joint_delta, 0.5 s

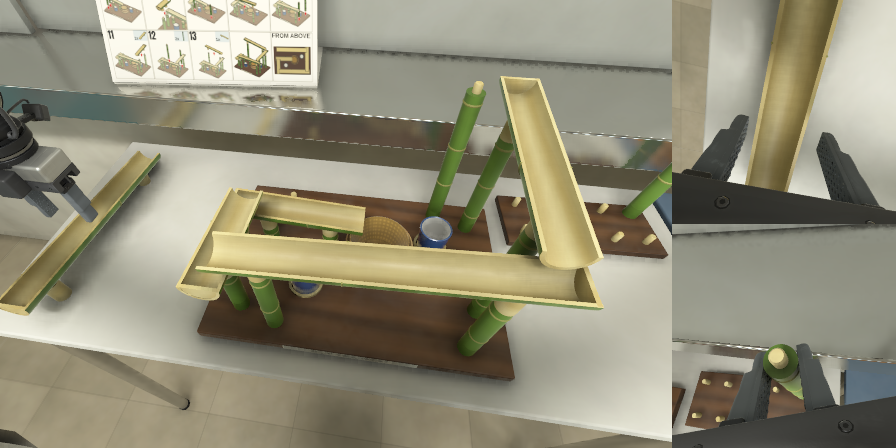R joints 106 64 -118 57 -48 44 -42, 613 -508 255, 69 22 -69, 30 -95 0, 24. L joints 101 76 -123 83 -84 69 5, 410 501 96, 0 0 -100, -1 -100 0, 64. Torso joints 446. Base. Head 8 52. Camera 115 10 512, 62 8 -78, 14 -99 0

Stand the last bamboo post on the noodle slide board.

R563497490534447526572476 L500500500499500500499500 E500500
